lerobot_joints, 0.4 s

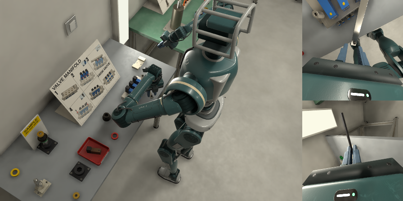R joints 64 77 -96 131 -151 54 -18, 411 -287 121, 57 4 -82, -82 -5 -58, 5. L joints 55 30 -84 129 -121 99 53, 274 69 110, 0 0 -100, -66 -75 0, 30. Torso joints 483. Base. Camera -90 896 1419, 22 -50 -84, -87 -49 7
{"right_j1.pos": 64.5, "right_j2.pos": 76.8, "right_j3.pos": -96.3, "right_j4.pos": 130.6, "right_j5.pos": -150.9, "right_j6.pos": 54.0, "right_j7.pos": -18.2, "right_grip.pos": 4, "left_j1.pos": 55.2, "left_j2.pos": 30.2, "left_j3.pos": -83.8, "left_j4.pos": 128.9, "left_j5.pos": -121.1, "left_j6.pos": 99.1, "left_j7.pos": 53.3, "left_grip.pos": 27, "t1.pos": 483.2, "forward.pos": 0.0, "left.pos": 0.0, "turn_left.pos": 0.0}

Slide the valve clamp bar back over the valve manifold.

{"right_j1.pos": 64.4, "right_j2.pos": 76.8, "right_j3.pos": -96.3, "right_j4.pos": 130.7, "right_j5.pos": -151.0, "right_j6.pos": 54.1, "right_j7.pos": -18.2, "right_grip.pos": 0, "left_j1.pos": 52.4, "left_j2.pos": 28.8, "left_j3.pos": -86.7, "left_j4.pos": 124.2, "left_j5.pos": -125.7, "left_j6.pos": 96.0, "left_j7.pos": 53.1, "left_grip.pos": 0, "t1.pos": 483.2, "forward.pos": 0.0, "left.pos": 0.0, "turn_left.pos": 0.0}
